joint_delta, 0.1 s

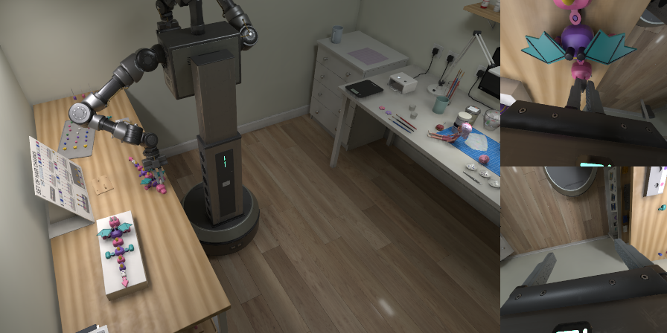R joints 141 -11 -129 98 -33 43 -156, 455 34 417, 0 0 -100, 0 100 0, 110. L joints -21 67 -119 126 39 -55 -112, -230 365 57, -43 0 -90, 0 -100 0, 11. Torso joints 827. Base. Camera -1542 542 1299, 65 -33 -68, -46 -89 0

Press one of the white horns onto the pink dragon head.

R500500500501500500500500 L507499501495483500516489 B500500500
